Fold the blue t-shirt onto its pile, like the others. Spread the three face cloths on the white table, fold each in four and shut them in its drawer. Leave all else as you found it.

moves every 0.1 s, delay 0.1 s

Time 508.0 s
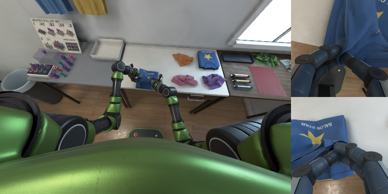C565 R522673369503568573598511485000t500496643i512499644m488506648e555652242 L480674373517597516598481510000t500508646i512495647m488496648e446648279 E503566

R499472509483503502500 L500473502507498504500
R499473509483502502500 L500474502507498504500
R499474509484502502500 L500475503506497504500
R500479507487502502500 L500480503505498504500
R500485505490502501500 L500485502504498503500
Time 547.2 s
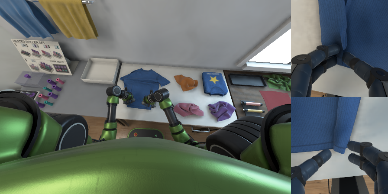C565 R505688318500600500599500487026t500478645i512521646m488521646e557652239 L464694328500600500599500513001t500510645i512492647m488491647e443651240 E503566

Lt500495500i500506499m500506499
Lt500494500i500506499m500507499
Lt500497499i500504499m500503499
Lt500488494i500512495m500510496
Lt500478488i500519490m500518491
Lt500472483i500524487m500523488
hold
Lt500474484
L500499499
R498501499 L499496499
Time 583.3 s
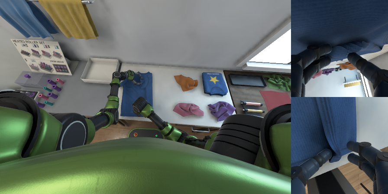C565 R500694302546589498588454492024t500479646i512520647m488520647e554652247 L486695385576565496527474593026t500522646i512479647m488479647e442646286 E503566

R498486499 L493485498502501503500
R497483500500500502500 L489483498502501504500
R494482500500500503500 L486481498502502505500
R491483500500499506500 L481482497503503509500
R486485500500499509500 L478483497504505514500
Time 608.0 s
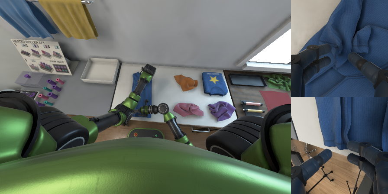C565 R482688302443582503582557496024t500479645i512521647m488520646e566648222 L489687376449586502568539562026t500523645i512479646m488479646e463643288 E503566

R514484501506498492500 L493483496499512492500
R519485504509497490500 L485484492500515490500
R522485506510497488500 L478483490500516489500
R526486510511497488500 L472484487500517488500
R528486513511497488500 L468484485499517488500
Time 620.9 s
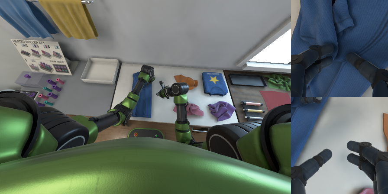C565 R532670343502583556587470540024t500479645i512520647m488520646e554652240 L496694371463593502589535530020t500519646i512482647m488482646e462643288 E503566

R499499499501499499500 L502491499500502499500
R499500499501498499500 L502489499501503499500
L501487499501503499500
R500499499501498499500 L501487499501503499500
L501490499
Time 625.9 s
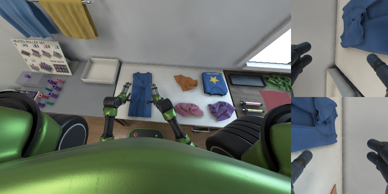C565 R512671344471533590494406533090t500446646i512552647m488553647e566648224 L466671348536534587492594467090t500554645i512447646m488447647e441646220 E503566

R496500499503497497500 L499500496504504503500
R497500499502497498500 L500500497503504502500
L500500498
R499499500
hold
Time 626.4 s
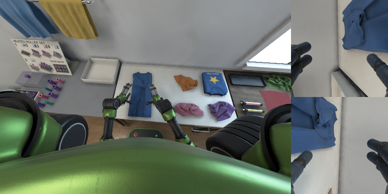C565 R510671344468531590490405529090t500446646i512552647m488553647e566648224 L465671346540531586487595472090t500554645i512447646m488447647e442645218 E503566

hold
hold
hold
B493500500
B482500500
B470499501
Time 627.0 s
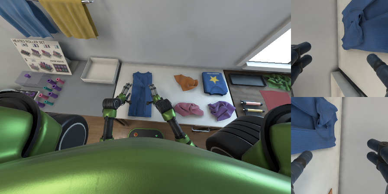C566 R510672343468532589490405530090t500446646i512552647m488553647e566648223 L465672346540532586487595471090t500554645i512447646m488447647e442645217 E503566

B459499501
B449499501
B442499501
B438499501
B437499501
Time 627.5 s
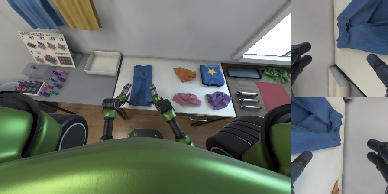C565 R510671344468531590490405529090t500446646i512552647m488553647e567648227 L465671346540531586487595472090t500554645i512447646m488447647e442645220 E503566

B439499501
B443499501
B449499501
B457499501
B467499501
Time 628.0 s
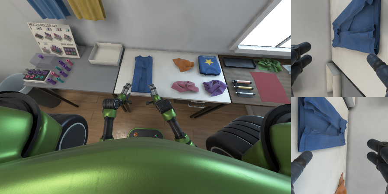C565 R510671345468531590490405529090t500446646i512552647m488553647e566648228 L465671347540531586487595472090t500554645i512447646m488447647e442645221 E503566

B479500500
hold
hold
hold
hold
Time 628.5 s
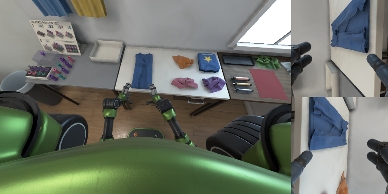C565 R510671345468531590490405529090t500446646i512552647m488553647e566648224 L465671347540531586487595472090t500554645i512447646m488447647e442645218 E503566

hold
hold
hold
hold
hold
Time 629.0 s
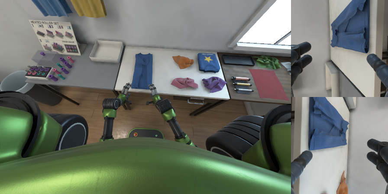C565 R510671344468531590490405529090t500446646i512552647m488553647e566648225 L465671347540531586487595472090t500554645i512447646m488447647e442645218 E503566

R500504500 L500504500
R500508499499500500500 L500508499
R500514498 L500514498499500501500
R500518498498500499500 L500518498498500501500
R500524499498500499500 L500524499497500501500
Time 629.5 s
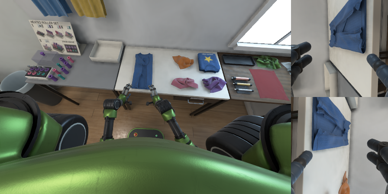C565 R510675344468532589490405530090t500446646i512552647m488553647e566648224 L465675346539532586486595471090t500554645i512447646m488447647e442645217 E503566

R499528499498500499500 L500529499497500501500
R499532499497501499500 L500532499497500501500
R499533499497501499500 L501533499497500501500
R499534500497500498500 L501533500497500502500
R498534502497500498500 L502534502497500502500
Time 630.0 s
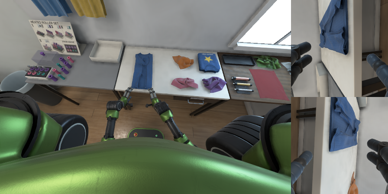C565 R510688344470536588489407534090t500446646i512552647m488553647e566648225 L466689346539536585485593467090t500554645i512447646m488447647e442645219 E503566

R497534505496500499500 L503534505497500502500
R497533508496500499500 L504533508497500501500
R497527512496500499500 L504526511497500501500
R498518515 L504519514497500501500
R499510521 L503510521
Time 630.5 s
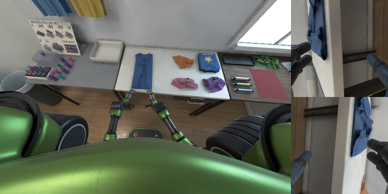C565 R508703347470541586487409539090t500446646i512552647m488553647e563650230 L467703350538541583483591463090t500554645i512447646m488447647e441648225 E503566

R500504527 L503504527
R500501532 L503501531
R501501533 L503501533
R501501530 L502501530
R501502524 L501502524
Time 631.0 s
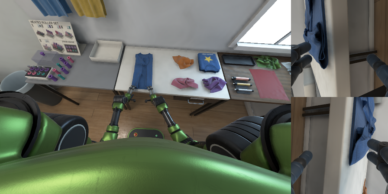C565 R508705360470542586486409540090t500446646i512552647m488553647e557652240 L468705362538542582483591462090t500554645i512447646m488447647e442651237 E503566

R501504516 L501504516
R501506510 L501507510
R501508506 L501508506
R500509504 L500509503
R500508502 L500507502
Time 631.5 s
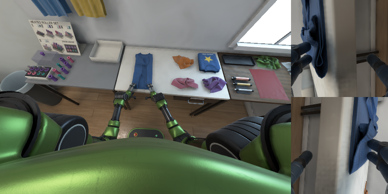C565 R509708367470542586487409540090t500446646i512552647m488553647e554652247 L469708369538542582483591462090t500554645i512447646m488447647e443652245 E503566

R500506500 L500506501
hold
hold
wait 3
R500500497 L500500497
R500500495 L500500495
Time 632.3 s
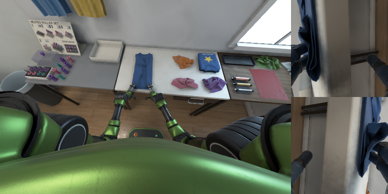C565 R509710368470542586486409540090t500446646i512553647m488553647e553652248 L469710370538542582483591462091t500554645i512447646m488447647e443652247 E503566

R500500491 L500499491
R500499488 L500499488
R500499486 L499499485
R499499485 L499499485
R499500485 L499499485
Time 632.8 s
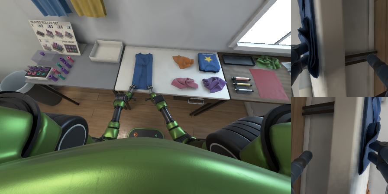C565 R509710364470542586486409540090t500446646i512553647m488553647e555652245 L469710366538542582482591461091t500554645i512446646m488446647e443651243 E503566

R499499485 L500499485
R499499485 L500500485
R500500484 L499500485
R499499486 L499499485
R500499486 L499499486
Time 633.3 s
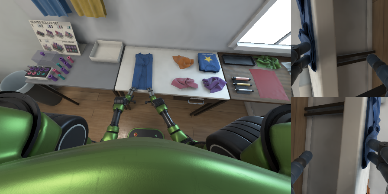C565 R508710357470542586486409540090t500446646i512553647m488553647e557652240 L468710359538542582482591461091t500554645i512446646m488446647e442650237 E503566

R499499489 L500500488
R499499492 L500499492
R500500495 L500500495
hold
hold
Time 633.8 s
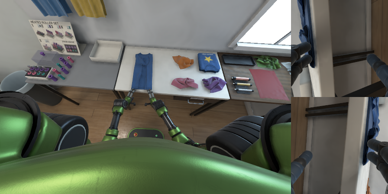C565 R508710353470542586486409540090t500446646i512553647m488553647e559651237 L468710355538542582482591462091t500554645i512446646m488446647e441650233 E503566

hold
R500497500 L500497499
R500494500 L500494500
R500491502 L500491502
R500490505 L501490505
R500492511 L501492511
